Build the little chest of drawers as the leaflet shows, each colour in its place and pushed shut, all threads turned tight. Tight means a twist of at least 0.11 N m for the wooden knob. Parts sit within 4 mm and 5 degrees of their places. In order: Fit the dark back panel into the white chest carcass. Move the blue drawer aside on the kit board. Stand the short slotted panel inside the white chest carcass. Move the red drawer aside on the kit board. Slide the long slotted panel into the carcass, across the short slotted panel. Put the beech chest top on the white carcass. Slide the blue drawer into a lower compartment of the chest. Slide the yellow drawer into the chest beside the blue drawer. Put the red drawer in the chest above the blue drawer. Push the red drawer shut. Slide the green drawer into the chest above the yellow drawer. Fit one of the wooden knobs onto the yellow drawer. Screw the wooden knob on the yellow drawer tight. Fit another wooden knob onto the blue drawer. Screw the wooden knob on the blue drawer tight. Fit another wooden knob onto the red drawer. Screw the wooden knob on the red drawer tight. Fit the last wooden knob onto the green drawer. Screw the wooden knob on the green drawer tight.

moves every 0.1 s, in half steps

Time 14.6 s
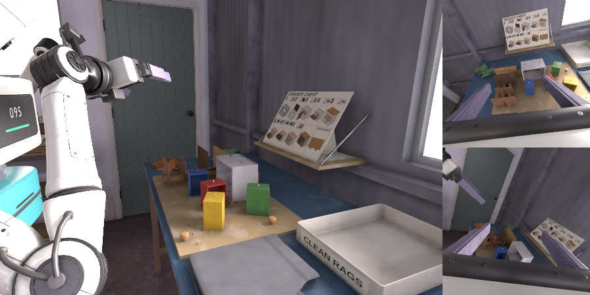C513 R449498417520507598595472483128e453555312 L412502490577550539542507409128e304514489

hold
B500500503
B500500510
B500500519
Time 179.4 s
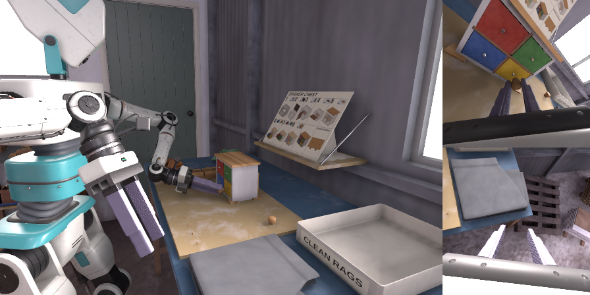C513 R468570350544588484495485401054e383512309 L499600489596527500522422441024e434538550

L511504509
hold
L503500500
hold
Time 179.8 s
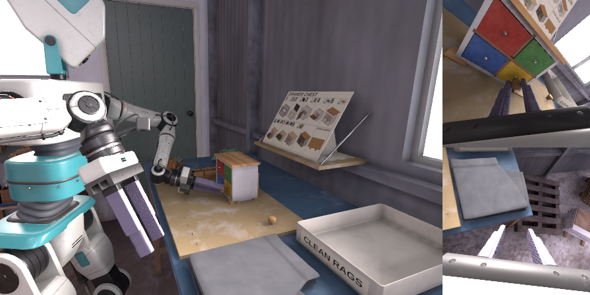C513 R468570350544588484495485401054e383512309 L501600490596526501522422441024e434538550

hold
hold
L503500502500502500500
L506502505
L508502506
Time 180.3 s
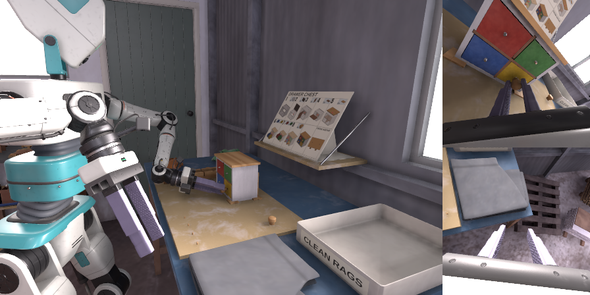C513 R468570350544588484495485401054e383512309 L502600490596526501522422441024e434538550

L508500503
L509498502
L509500505
L509500505500500500500
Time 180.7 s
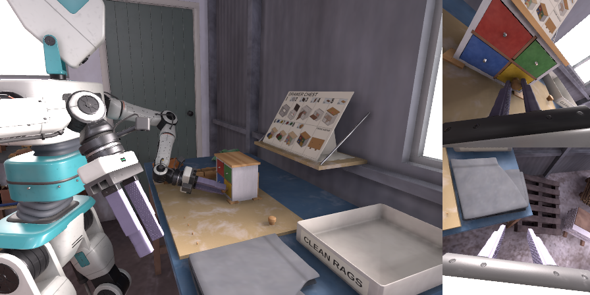C513 R468570350544588484495485401054e383512309 L503600490596527500522422441024e434537550

L500500500
hold
hold
hold
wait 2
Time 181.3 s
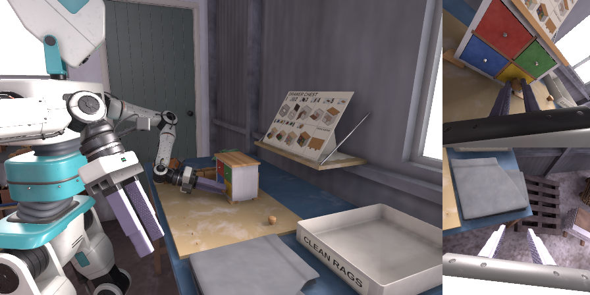C513 R468570350544588484495485401054e383512309 L503600490596527500522422441024e434537550

L500502503546500516500
L499502504591500533500e550454443
L499502504607500538500
L499502504610500538500
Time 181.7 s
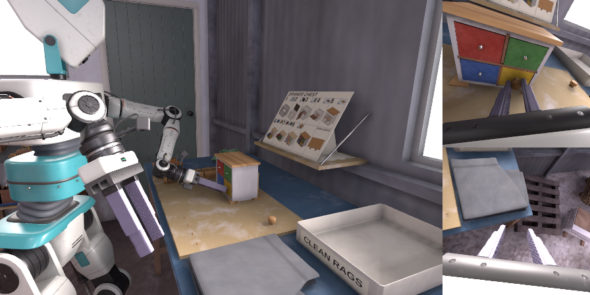C513 R468570350544588484495485401054e383512309 L502601491589541519533470411024e442530540

L499502504610500538500
L499500504609502540500e535486375
L499500504608500541500
L500500503598500537500
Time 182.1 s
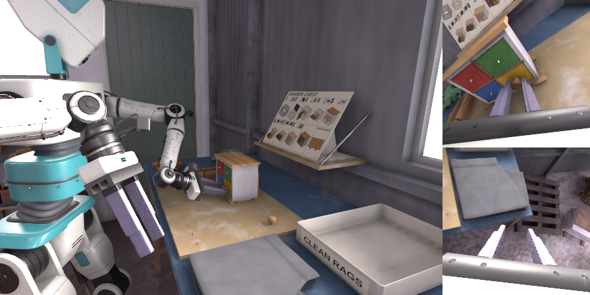C513 R468570350544588484495485401054e383512309 L502600492578537550531546417024e450528512

L500498503563502524500
L500500503525502510510
L500500503503500502508
L500502500
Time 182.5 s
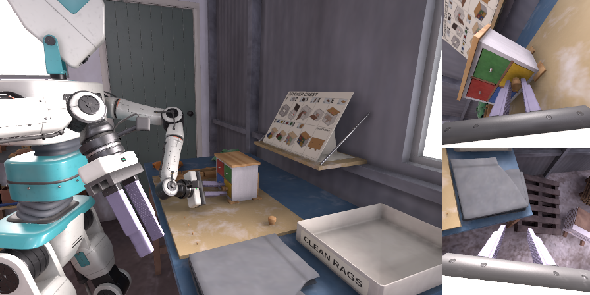C513 R468570350544588484495485401054e383512309 L502600492573526563522578442024e450530503

L500502500496500499500
L500502500488500496500
L500502500451500482500
L501502498411502468500
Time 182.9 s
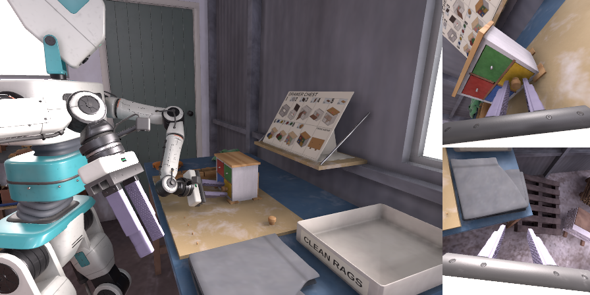C513 R468570350544588484495485401054e383512309 L502601492575532558526566429032e450529509

L501502498393500462500
L501502498391500460500
L501500496391500460500e460514616
L501498496391500460500
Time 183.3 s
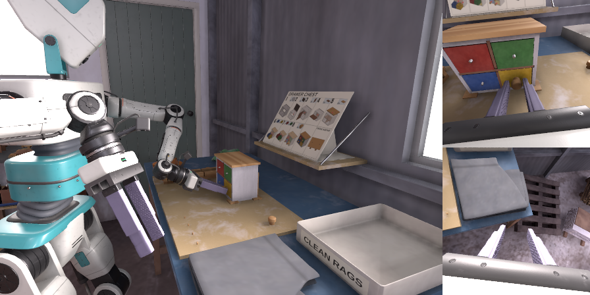C513 R468570350544588484495485401054e383512309 L502601491587542525534484407032e444529536

L500500497391500460500
L501498498400500462488e444550568
L501496498439500477500
L501498498479502491500
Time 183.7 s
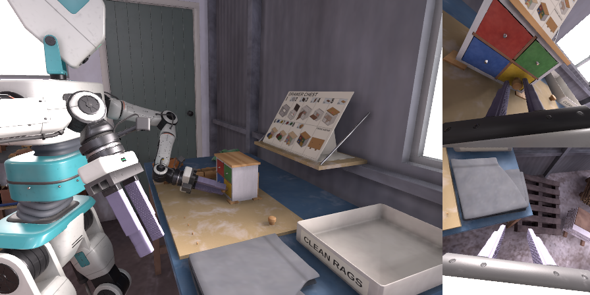C513 R468570350544588484495485401054e383512309 L502601491596528502523424439032e434537551

hold
L500502500500500500500
hold
L500502500508500503495
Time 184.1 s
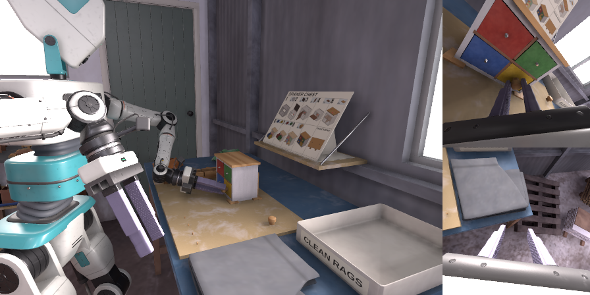C513 R468570350544588484495485401054e383512309 L502600491597526500521421442025e433538551

L502502501548500517500e527476473
L500502503588500531500
L500504503606500537500e561454413
L502504504609500540500
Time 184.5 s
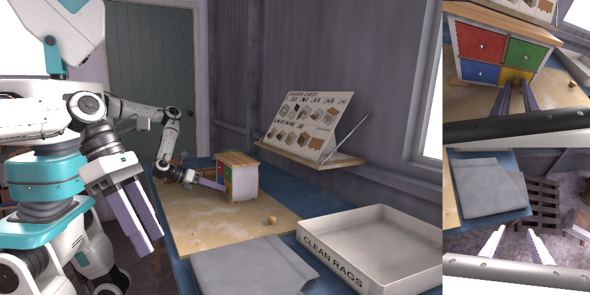C513 R468570350544588484495485401054e383512309 L502600491590540519533469411024e442530540

L502502504610500541500
L501502506609500540500
L501502506609502540500
L500500503601502536500
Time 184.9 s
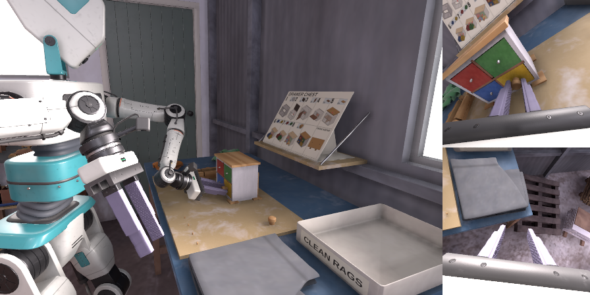C513 R468570350544588484495485401054e383512309 L502600492578538550532545416024e450528513

L500500503564500525500
L502500501524502511510
L502500501503502502508
hold
